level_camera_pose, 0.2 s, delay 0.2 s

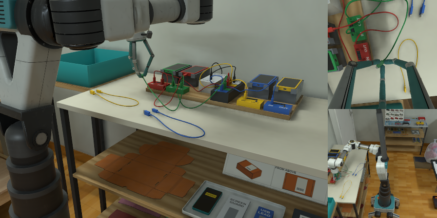R -99 310 1206, 9 100 1, -95 9 -28, 11, tips 0 -14 199, 10 6 198, -8 5 198. Base. Camera 403, 0 36 93, 100 0 0
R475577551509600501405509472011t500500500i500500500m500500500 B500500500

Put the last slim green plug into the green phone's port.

R493571568511599498402511517000t500512496i490493496m509494496
